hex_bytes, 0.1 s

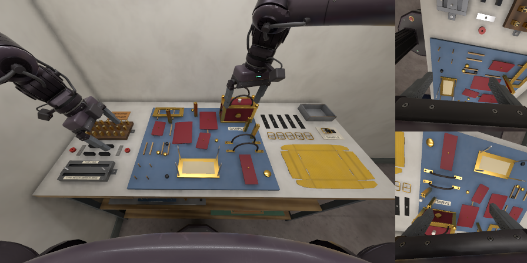R 156 301 387, -7 100 1, -95 -6 -30, 110. L -302 375 304, 34 94 2, -8 1 100, 110. Base. Head 0 50. Camera 587, 0 77 64, 100 0 0

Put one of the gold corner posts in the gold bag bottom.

8DC7738587B67C5649000800800800800800800000800800800800800
